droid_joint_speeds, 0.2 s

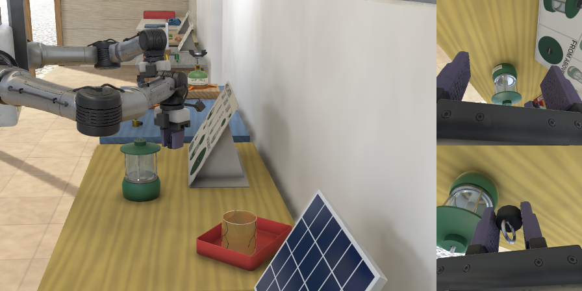R joints 80 51 -82 105 84 -92 -161, 516 -259 175, 1 0 -100, 57 -82 1, 30. L joints 83 27 -71 100 87 -97 131, 525 70 258, 4 -15 -99, 86 -49 11, 94. Torso joints 367. Base. Camera 231 -1813 643, 25 92 -29, 97 -26 1

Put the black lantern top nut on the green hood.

[0.13, 0.03, 0.10, 0.63, 0.20, -0.20, -0.08, 0.82, 0.00, 0.00, 0.00, 0.00, 0.00, 0.00, 0.00, 0.00, 0.000, 0.000, 0.000, 0.00]
